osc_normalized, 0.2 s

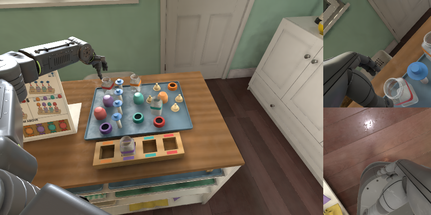R 181 -241 402, 47 68 -56, -40 -40 -83, 81, tips 13 -10 103, 18 89 104, 3 90 105, -11 90 102, -24 88 86. L 618 541 899, 1 0 -100, -94 -34 0, 56, tips 13 -5 105, 20 -73 105, 6 -74 105, -8 -34 55, -18 -33 50. Base. Head 22 48. Camera 126 31 1365, 62 25 -74, 38 -93 0

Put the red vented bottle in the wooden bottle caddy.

[0.000, 0.000, 0.000, 0.000, 0.000, 0.000, -1.00, 0.000, 0.000, 0.000, 0.000, 0.000, 0.000, 0.000, 0.000, 0.000, 0.000, 0.000, 0.000, 0.000, 0.000, 0.000, 0.008, -0.007, -0.111, 0.006, 0.003, 0.000, -0.40, 0.000, 0.000, 0.000, 0.000, 0.000, 0.000, 0.000, 0.000, 0.000, 0.000, 0.000, 0.000, 0.000, 0.000, 0.000, 0.000, 0.000, 0.000, 0.000, 0.000]
